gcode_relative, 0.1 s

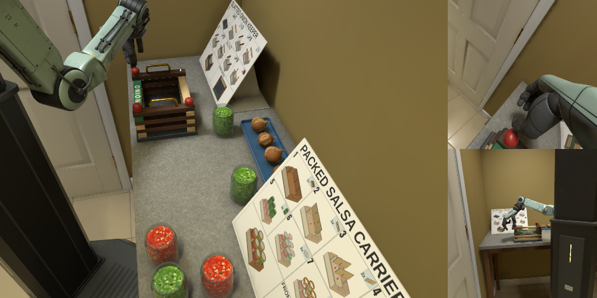R -50 546 140, 0 0 -100, -71 70 0, 30, tips 23 34 148, 30 83 150, 8 83 149, -13 48 79. Base. Camera 674 -304 711, -28 68 -68, 91 40 2

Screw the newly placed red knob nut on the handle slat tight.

G91 G1 X7.4 Y-3.2 Z-0.4 A0.0 B0.0 C0.0 S33.0
M100 (thumb) -1.1 -1.2 -0.2
